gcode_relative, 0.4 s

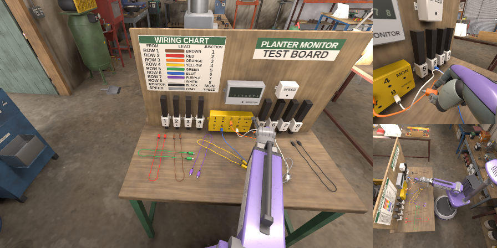R 613 -361 1012, 57 11 -81, 18 -98 -1, 0, tips 14 40 121, 16 61 122, 7 33 70, -8 28 64, -17 31 56. Base. Camera 38 154 1692, 73 -14 -67, -19 -98 0

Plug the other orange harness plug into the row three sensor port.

G91 G1 X40.6 Y85.4 Z22.0 A-1.7 B-0.2 C-6.1 S0.0
M100 (thumb) 2.5 11.2 -9.6
M100 (index) 2.7 -12.1 -7.6
